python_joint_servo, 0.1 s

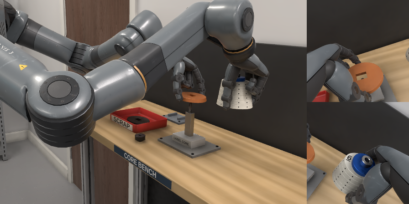R joints 43 47 -20 94 62 -78 14, 675 -224 1027, -5 16 -99, 93 36 1, 59, tips 16 10 124, 27 87 125, 6 84 125, -14 43 56. L joints 59 21 -55 98 24 -96 105, 615 -69 1007, 12 -32 -94, -88 -48 5, 43, tips 17 -6 124, 27 -87 125, 6 -45 63, -14 -43 56. Torso joints 651. Base. Camera 288 -868 1210, 26 93 -25, 96 -26 2
right.servo_j([0.753, 0.814, -0.341, 1.632, 1.083, -1.355, 0.246])
right.gripper.move(0.059)
right.move_thumb(0.016, 0.010, 0.124)
right.move_index(0.027, 0.087, 0.125)
right.move_middle(0.006, 0.084, 0.125)
right.move_ring(-0.014, 0.043, 0.056)
left.servo_j([1.026, 0.358, -0.953, 1.711, 0.419, -1.677, 1.831])
left.gripper.move(0.043)
left.move_thumb(0.017, -0.006, 0.124)
left.move_index(0.027, -0.087, 0.125)
left.move_middle(0.006, -0.045, 0.063)
left.move_ring(-0.014, -0.043, 0.056)
torso.move(0.651)
base.move(0.000, 0.000, 0.000)

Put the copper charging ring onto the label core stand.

right.servo_j([0.752, 0.815, -0.339, 1.637, 1.084, -1.357, 0.248])
right.gripper.move(0.045)
right.move_thumb(0.019, 0.044, 0.117)
right.move_index(0.026, 0.070, 0.123)
right.move_middle(0.005, 0.068, 0.121)
right.move_ring(-0.013, 0.043, 0.056)
left.servo_j([0.999, 0.357, -0.971, 1.708, 0.393, -1.657, 1.845])
left.gripper.move(0.028)
left.move_thumb(0.022, -0.033, 0.121)
left.move_index(0.025, -0.061, 0.122)
left.move_ring(-0.013, -0.043, 0.056)
